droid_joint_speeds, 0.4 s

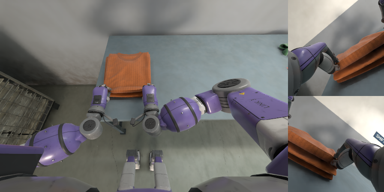R joints 78 23 -119 118 -36 -106 109, 420 -12 870, 69 2 -72, 72 3 69, 0, tips 20 34 124, 21 51 126, 3 48 126, -13 47 122. L joints 20 56 -54 128 -60 -63 99, 414 191 871, 70 3 -72, -72 -2 -70, 1, tips 14 -34 124, 21 -50 126, 4 -50 127, -13 -46 121. Torso joints 455. Base. Head 0 62. Camera 140 0 1321, 47 0 -88, 0 -100 0

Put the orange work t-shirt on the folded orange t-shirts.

[-0.08, 0.02, 0.04, -0.01, -0.11, 0.00, -0.05, 1.00, 0.000, 0.000, 0.000, 0.000, 0.000, 0.000, 0.000, 0.000, 0.000, 0.000, 0.000, 0.000, -0.03, 0.00, -0.02, -0.02, -0.10, -0.01, 0.06, 1.00, 0.000, 0.000, 0.000, 0.000, 0.000, 0.000, 0.000, 0.000, 0.000, 0.000, 0.000, 0.000, -0.002, 0.000, 0.000, 0.000, 0.00, 0.00]
